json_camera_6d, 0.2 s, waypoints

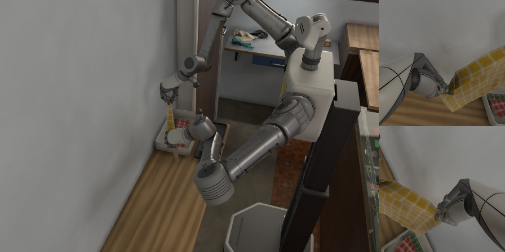R -94 -117 1600, -6 62 79, -98 13 -17, 0, tips 17 43 135, 24 54 136, 8 53 136, -12 52 132. L -67 65 1515, -7 32 95, 99 -7 9, 0, tips 18 -45 135, 18 -58 136, 6 -54 135, -11 -51 131. Base. Camera 1371, 1 -75 -66
{"right": {"position": [-0.094, -0.117, 1.600], "rotation": [0.207, 0.777, -0.595, -0.977, 0.129, -0.171], "gripper": 0.000, "thumb": [0.017, 0.043, 0.135], "index": [0.024, 0.054, 0.136], "middle": [0.008, 0.053, 0.136], "ring": [-0.012, 0.052, 0.132]}, "left": {"position": [-0.067, 0.065, 1.515], "rotation": [-0.098, -0.945, 0.313, 0.993, -0.072, 0.095], "gripper": 0.000, "thumb": [0.018, -0.045, 0.135], "index": [0.018, -0.058, 0.136], "middle": [0.006, -0.054, 0.135], "ring": [-0.011, -0.051, 0.131]}, "base": [0.000, 0.000, 0.000]}

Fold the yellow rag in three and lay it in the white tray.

{"right": {"position": [-0.095, -0.133, 1.594], "rotation": [0.221, 0.852, -0.474, -0.971, 0.146, -0.191], "gripper": 0.000, "thumb": [0.020, 0.071, 0.123], "index": [0.021, 0.036, 0.128], "middle": [0.006, 0.043, 0.131], "ring": [-0.012, 0.052, 0.132]}, "left": {"position": [-0.062, 0.061, 1.540], "rotation": [-0.128, -0.976, 0.178, 0.985, -0.104, 0.136], "gripper": 0.000, "thumb": [0.021, -0.069, 0.124], "index": [0.021, -0.039, 0.129], "middle": [0.006, -0.048, 0.132], "ring": [-0.011, -0.051, 0.131]}, "base": [0.000, 0.000, 0.000]}
